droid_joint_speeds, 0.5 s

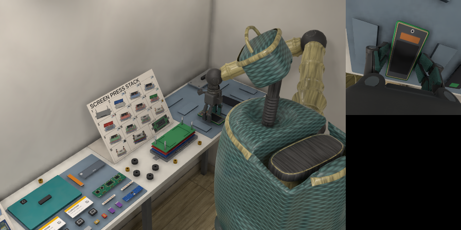R joints 113 50 51 116 95 65 42, 654 -243 23, -1 -1 -100, 31 -95 0, 77. Torso joints 644. Base. Camera -717 854 1306, 68 -43 -59, -52 -85 1

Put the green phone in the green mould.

[0.00, 0.00, 0.00, 0.00, 0.01, 0.00, 0.00, 0.51, 0.000, 0.000, 0.000, 0.000]
